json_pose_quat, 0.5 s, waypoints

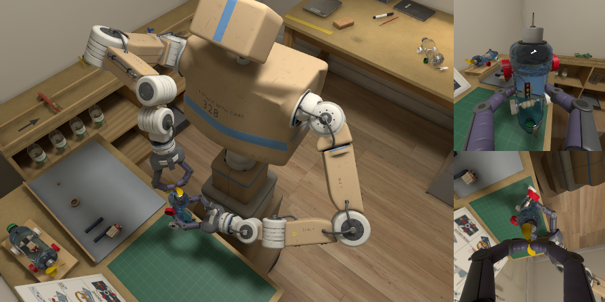R 369 6 252, 12 21 -97, -87 50 1, 2, tips 0 -10 130, 0 8 130. L 370 7 125, 17 -96 -21, -98 -18 4, 45, tips 0 33 146, 0 -28 146. Base. Camera 710 410 1087, -50 -34 -79, -56 83 0
{"right": {"position": [0.369, 0.006, 0.252], "rotation": [0.104, -0.497, 0.859, 0.064], "gripper": 0.002, "thumb": [0.000, -0.010, 0.130], "index": [0.000, 0.008, 0.130]}, "left": {"position": [0.370, 0.007, 0.125], "rotation": [0.415, 0.605, -0.489, 0.472], "gripper": 0.045, "thumb": [0.000, 0.033, 0.146], "index": [0.000, -0.028, 0.146]}, "base": [0.000, 0.000, 0.000]}

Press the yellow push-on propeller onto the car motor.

{"right": {"position": [0.366, 0.005, 0.247], "rotation": [0.064, -0.495, 0.865, 0.043], "gripper": 0.000, "thumb": [0.000, -0.008, 0.128], "index": [0.000, 0.005, 0.128]}, "left": {"position": [0.370, 0.007, 0.124], "rotation": [0.414, 0.605, -0.489, 0.472], "gripper": 0.030, "thumb": [0.000, 0.016, 0.142], "index": [0.000, -0.005, 0.139]}}
